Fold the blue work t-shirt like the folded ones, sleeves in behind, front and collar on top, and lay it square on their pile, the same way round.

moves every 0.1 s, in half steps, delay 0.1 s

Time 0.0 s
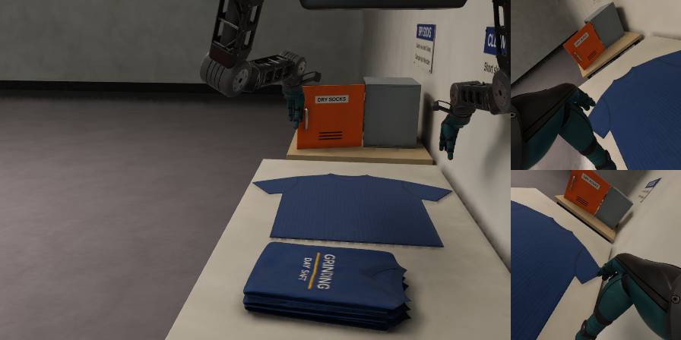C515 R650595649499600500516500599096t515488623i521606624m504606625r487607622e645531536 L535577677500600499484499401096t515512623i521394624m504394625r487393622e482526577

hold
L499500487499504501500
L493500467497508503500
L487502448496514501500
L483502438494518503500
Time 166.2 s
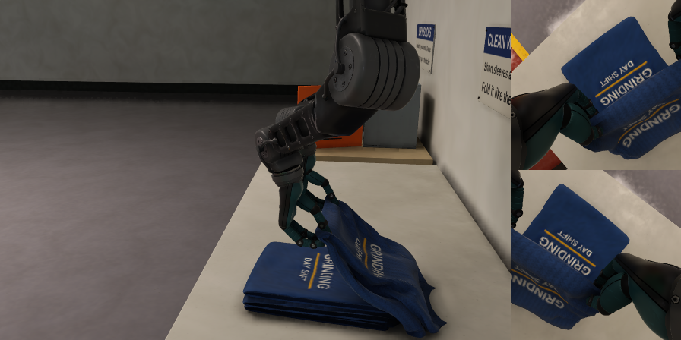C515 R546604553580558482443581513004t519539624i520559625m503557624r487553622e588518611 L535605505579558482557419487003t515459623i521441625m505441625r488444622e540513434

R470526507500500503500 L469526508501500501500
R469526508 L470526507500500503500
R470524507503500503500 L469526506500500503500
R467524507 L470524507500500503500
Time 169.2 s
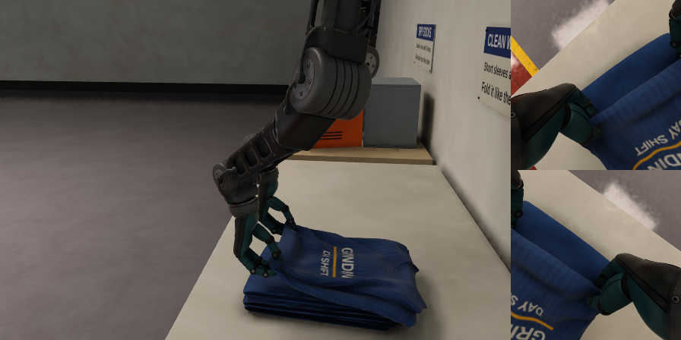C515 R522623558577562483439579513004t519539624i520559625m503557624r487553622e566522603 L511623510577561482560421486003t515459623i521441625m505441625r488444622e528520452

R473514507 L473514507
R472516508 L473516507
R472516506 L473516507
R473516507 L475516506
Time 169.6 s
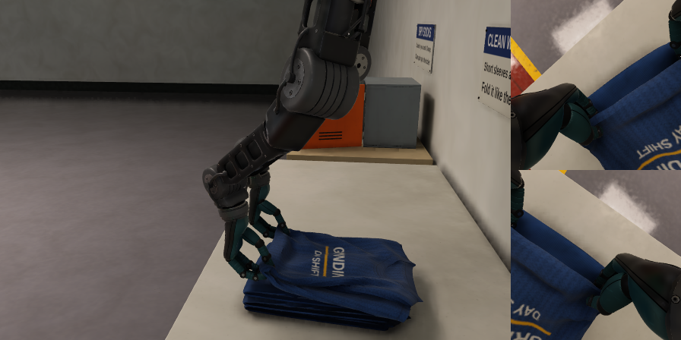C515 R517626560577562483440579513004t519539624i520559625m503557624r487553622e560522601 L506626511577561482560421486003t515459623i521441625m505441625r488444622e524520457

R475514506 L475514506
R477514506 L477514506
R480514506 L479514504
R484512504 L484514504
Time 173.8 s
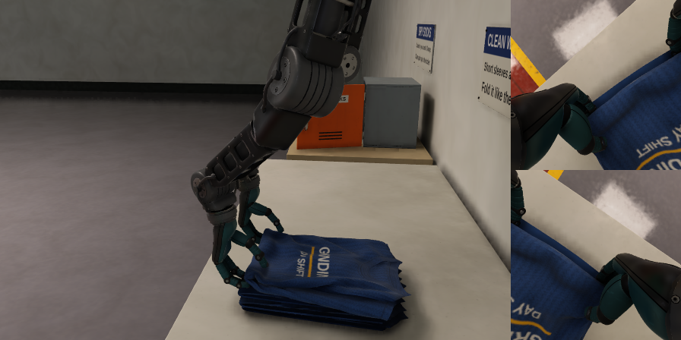C515 R511628561577562483440579514035t515523624i521571625m504575625r487571622e553522598 L500628512577562482560421486035t515477624i521429625m504426625r487428622e519520462

R489498503m499501500 L487500504
R482500504m499500500 L480500506m500497502
R475500506m500497500 L476500507500500500500
R473500507m501496500 L473500507m500502500
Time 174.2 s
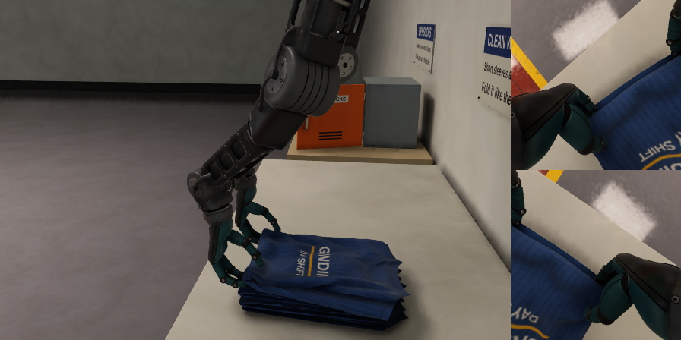C515 R508628562577562483440579514036t515522624i521571625m503575625r487571622e551521598 L497628513577562482560421486037t515478624i521428625m504424626r487428622e518520463

R470498507 L469498508m500503499
R469498506 L469498508m500504499
R469494506 L470496507
R469490508t500499500i500501500m500501500r500501500 L470492507t500501500i500499500m500501500r500499500
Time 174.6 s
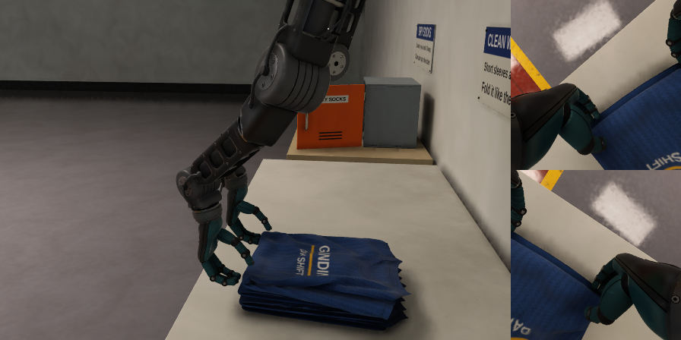C515 R502627563577561483440579514034t515522624i521571625m504572625r487571622e545520596 L491628514577561482560421486035t515478624i521428625m504427625r487428622e514519467

R469484508 L470484507
R473478507t500496500i500504500m500504500r500504500 L473476507t500504500i500496500m500497500r500496500
R476466504 L476466504
R480456503t500494500i500506500m500505500r500506500 L479456504t500506500i500495500m500495500r500495500
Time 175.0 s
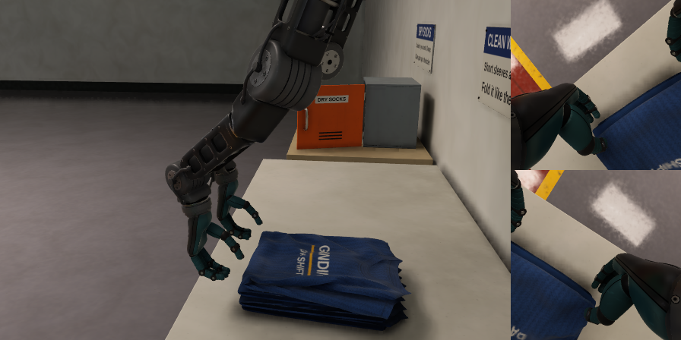C515 R496624564577562483440579514039t515520624i521574625m504574625r487574622e542519596 L486624516577562482560421486039t515480624i521426625m504426625r487425622e511518469

R484446504i500504500e515502530 L484446504m500496500
R489438503t500495500i500505500m500505500r500505500 L490438501t500506500i500495500m500495500r500495500
R494432503t500496500r500504500 L494432503m500496500r500496500
R499430499t500495500i500505500m500505500r500505500 L497428500t500505500i500495500m500495500r500495500
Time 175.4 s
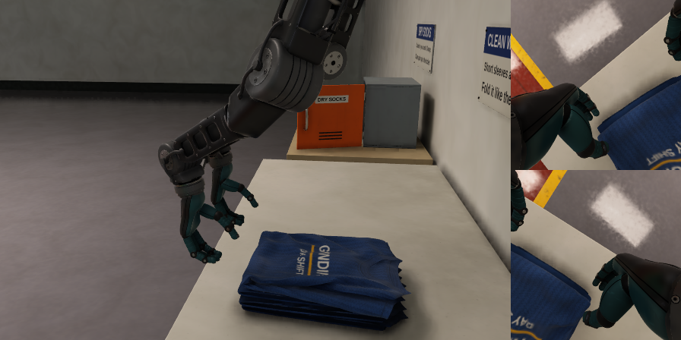C515 R493612565577562483440578514050t515514624i521580625m504580625r487580622e545519602 L482613517577562482560422486051t515486624i521421625m504420625r487420622e511517462

R501428499t500495500i500504500m500504500r500504500 L501426499t500504500i500496500m500496500r500496500
R503428500t500495500i500505500m500505500r500504500 L503426497t500505500i500495500m500495500r500495500
R507428499t500496500i500504500r500504500 L508430497i500496500m500496500r500496500
R511432497t500496500i500505500m500504500r500505500 L513434499t500504500i500496500m500496500r500495500e500490466
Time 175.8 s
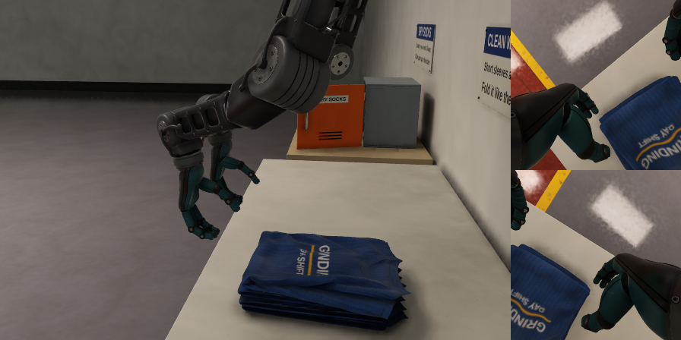C515 R494597565576562483440578514062t515509624i521585625m504585625r487585622e550520607 L483598516576562483561422486062t515491624i521415625m504415625r487414622e512516454

R513440496t500496500m500504500 L513440499t500504500i500496500m500496500
R510450496 L511450497
R507470499 L507470499i500499500m500499500
hold
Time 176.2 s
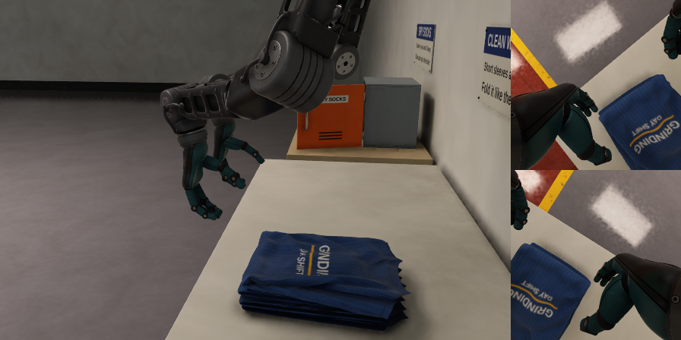C515 R496585564576562483440578514070t515505624i521589625m504589625r487589622e554520610 L485587516576562482560422486070t515495624i521411625m504411625r487411622e513515448

hold
L500500500
R499500499t500495500i500505500m500505500r500505500 Lt500505500i500495500m500495500r500495500
R494494500500500503500t501486500i500513500m500517500r500517500 L496494501500500503500t501514500i500485500m500483500r500487500
R490488501500500506500t500486499i500513500 L492488503500500506500t501514499i500486499
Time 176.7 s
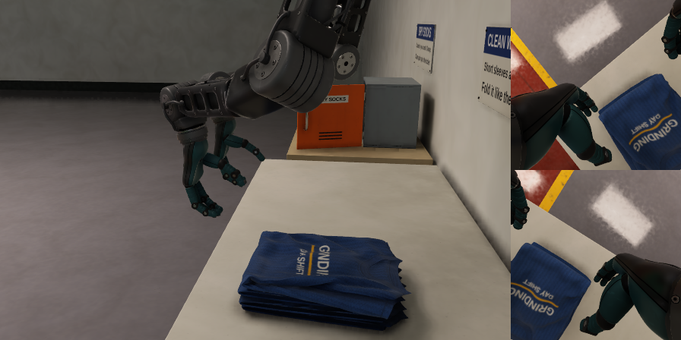C515 R496585565577562483440579514072t515503624i521590625m504591626r487591622e554520610 L485586516577562482560421486073t515497624i521410625m504410625r487409622e513515448

R486482503501502507500t500490498 L486480503503500508500t500510499r500491500
R484478504503500508500i500504499 L484478504504500510500t500504499i500498499r500494499
R482476504503500511500 L482476504503500511500
R482476504503500511500t500499500 L482474504503500511500r500498500
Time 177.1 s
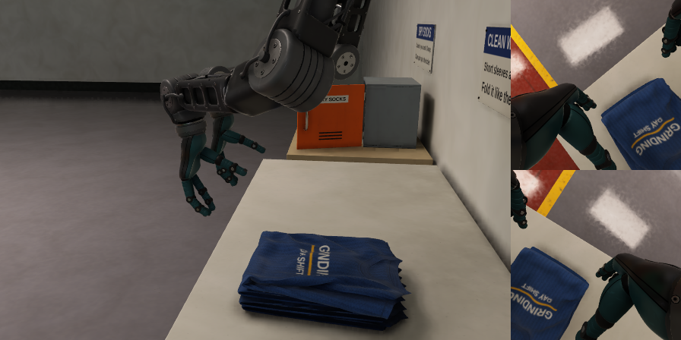C515 R494582565574565483436576515096t515489623i521604625m504606626r487606622e554520611 L483583516573566483564425485096t515512623i521399626m504394625r487395622e513514446

R480474503503500511500 L480474506503500511500
R480474503503500511500 L482474504503500511500
R482474504503500511500 L483474506501500510500
R484478504501500510500 L484476504501500510500
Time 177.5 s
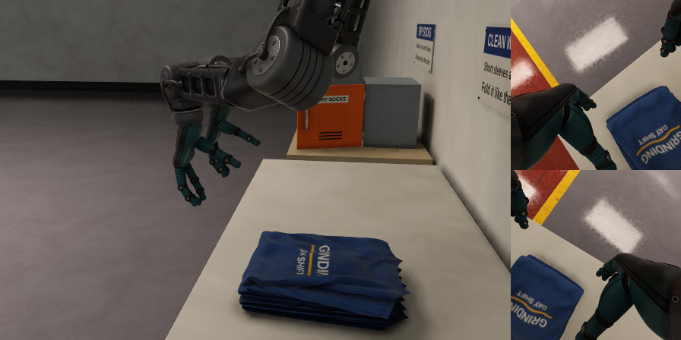C515 R489577566568572484430570516096t515488623i521605624m504606625r487606622e554520612 L479578517568572485570431484096t515512623i521399626m504394625r487393622e512513444

R486480503500500508500 L484480504503500508500
R489484503501500507500 L487484504501500507500
R493490501 L493490501
hold
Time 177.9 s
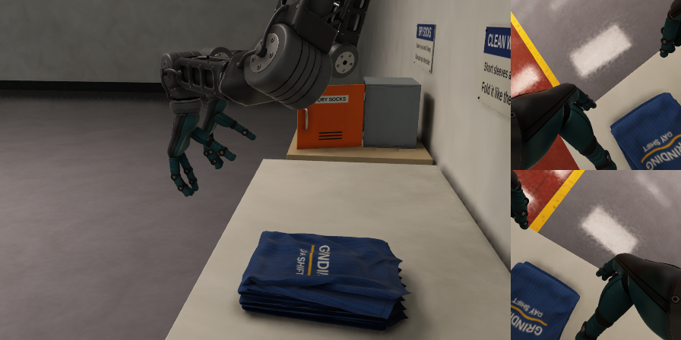C515 R486573567563576485426565517096t515488623i521605624m504606625r487606622e554519614 L475574518563576486574435483096t515512623i521399626m504394625r487393622e511512443

hold
hold
hold
hold
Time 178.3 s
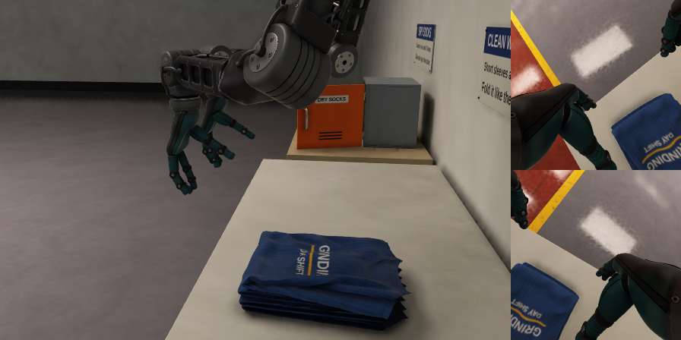C515 R486572567563576485426565517096t515488623i521605624m504606625r487606622e554519614 L475573518563576485575436483096t515512623i521399626m504394625r487393622e511512443

hold
hold
hold
hold
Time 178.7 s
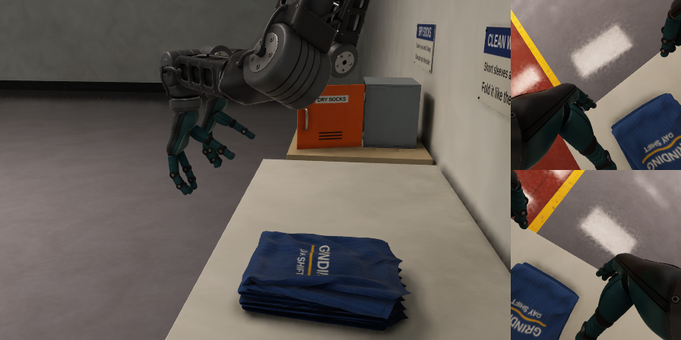C515 R486572567563576485426565517096t515488623i521605624m504606625r487606622e554519614 L475573518563576485575435483096t515512623i521399626m504394625r487393622e511512444

done
